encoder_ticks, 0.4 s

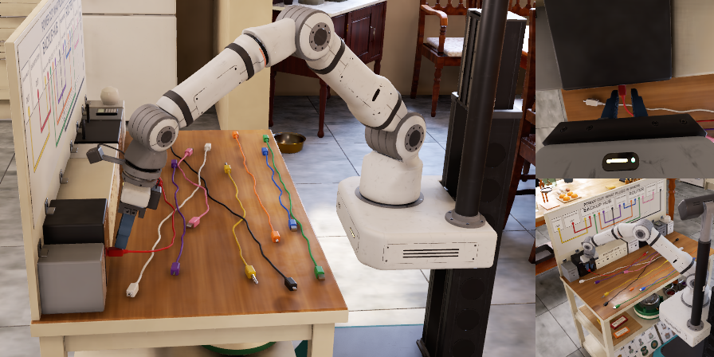R joints -33 44 73 -11 49 39, 669 358 830, 28 1 -96, 1 -100 -1, 22. Torso joints 347. Base. Camera 555 1654 1471, -11 -92 -37, -99 11 3
1671,2548,2879,1920,2611,2494,22,347,0,0,2048

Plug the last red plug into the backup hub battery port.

1708,2477,2973,1884,2614,2633,22,347,0,0,2048
